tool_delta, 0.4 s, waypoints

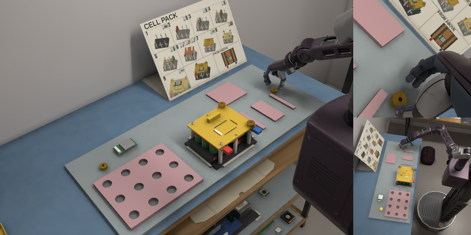R 326 800 1116, 0 100 1, -69 -1 72, 36, tips 12 15 104, 20 63 105, 5 64 105, -8 34 56, -18 32 50. Base. Camera 1708, -3 65 76, 100 4 0

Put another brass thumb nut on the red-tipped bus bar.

R498496523501500499500t500500500i501500500m500500500r500500499l500500499 B500500500
